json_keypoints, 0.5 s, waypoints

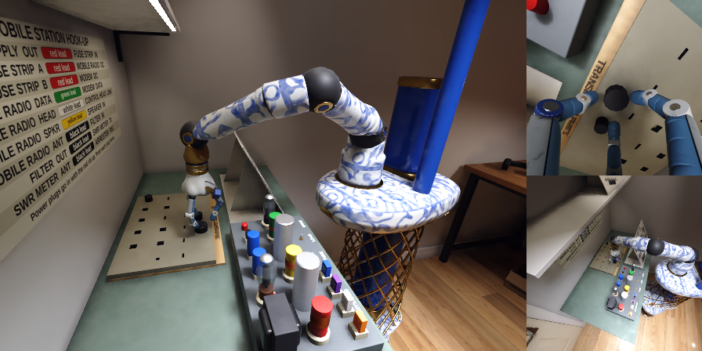R 590 -102 65, 0 -1 -100, 97 -26 0, 49, tips 0 -33 147, 28 17 147, -28 16 147. Base. Camera 756 566 497, -45 -80 -40, -88 48 3
{"arm": {"points": [589.7, -100.3, 185.1, 556.2, -93.1, 65.0, 623.2, -111.0, 65.3], "thumb": [0.0, -32.5, 146.8], "index": [28.4, 16.6, 146.8], "middle": [-28.2, 16.2, 146.8]}, "base": [0.0, 0.0, 0.000]}

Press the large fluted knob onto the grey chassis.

{"arm": {"points": [591.1, -100.5, 166.8, 558.8, -93.5, 46.3, 625.9, -112.0, 47.4], "thumb": [0.0, -32.5, 147.0], "index": [28.2, 16.4, 147.0], "middle": [-28.2, 15.8, 147.1]}, "base": [0.2, -0.5, 0.000]}
